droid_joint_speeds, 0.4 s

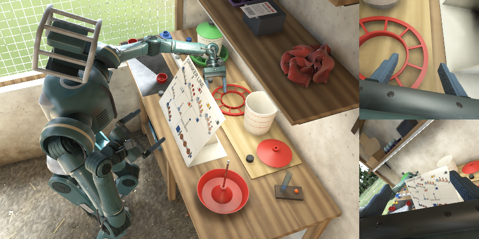R joints 43 31 28 139 -83 92 35, 335 -200 444, 57 82 -7, 73 -54 -42, 110. L joints 62 53 -63 47 -56 79 -91, 562 390 65, 21 -71 -67, -96 -29 0, 76. Torso joints 415. Base. Camera 500 -960 1346, -6 66 -75, 99 11 2

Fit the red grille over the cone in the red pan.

[0.00, 0.00, 0.00, 0.00, 0.00, 0.00, 0.00, 0.00, -0.08, -0.14, -0.01, -0.11, -0.01, -0.10, -0.08, 0.31, 0.000, 0.000, 0.000, 0.000]
